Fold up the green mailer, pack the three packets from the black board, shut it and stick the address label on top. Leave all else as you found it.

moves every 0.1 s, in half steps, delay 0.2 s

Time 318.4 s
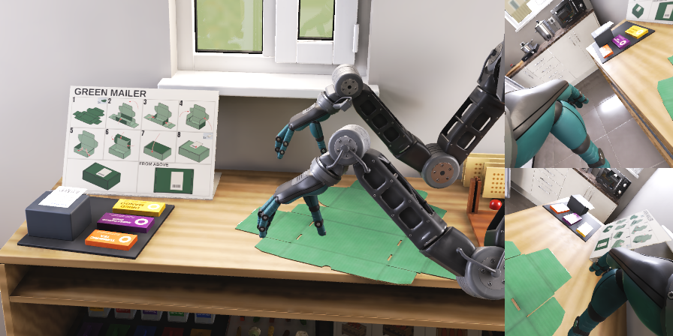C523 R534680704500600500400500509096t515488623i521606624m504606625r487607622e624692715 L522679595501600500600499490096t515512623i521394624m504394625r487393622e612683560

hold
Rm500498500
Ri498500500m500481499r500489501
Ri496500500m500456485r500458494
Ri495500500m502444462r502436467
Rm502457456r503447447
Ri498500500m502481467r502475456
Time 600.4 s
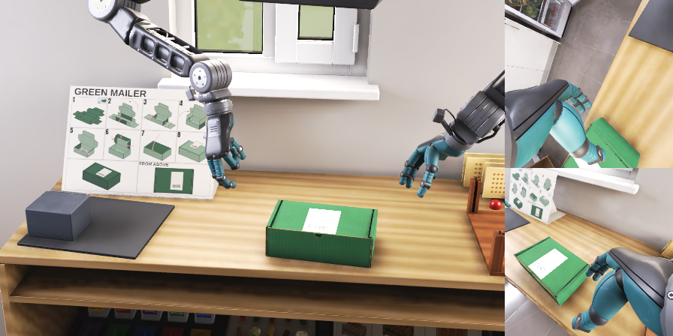C523 R589667626460589480485516598073t515503624i524591626m506591625r490540566e668551622 L491668650550583527530455584073t515497624i524409625m506409625r490460566e417586714

done
